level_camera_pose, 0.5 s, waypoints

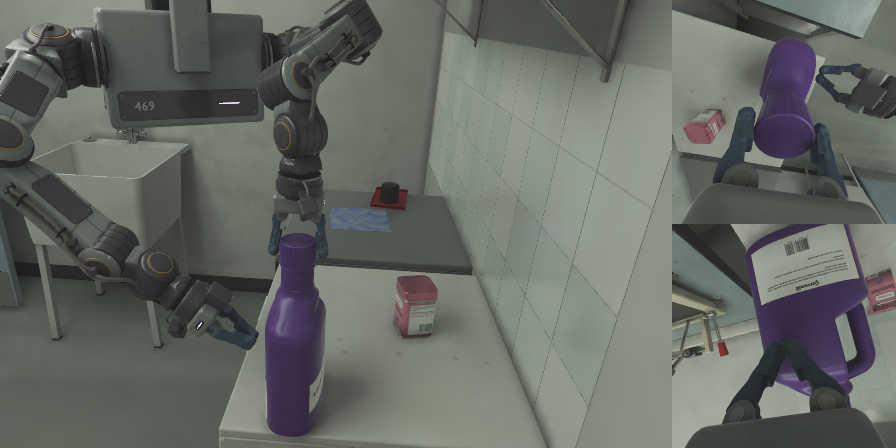R -119 476 634, 82 57 -7, 9 0 100, 0. L -44 330 672, 0 100 0, -100 0 7, 61. Base. Camera 639, 2 39 92, 100 -4 0
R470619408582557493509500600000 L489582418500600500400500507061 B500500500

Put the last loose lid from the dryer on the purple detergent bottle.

R471620408582557493509500600000 L489586418500600500400500507051
